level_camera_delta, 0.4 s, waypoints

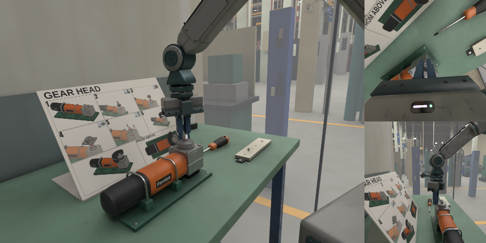R -7 210 610, 0 100 0, 95 0 31, 8. Base. Camera 313, -1 25 97, 100 6 0

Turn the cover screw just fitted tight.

R502500500500555499510 B500500500
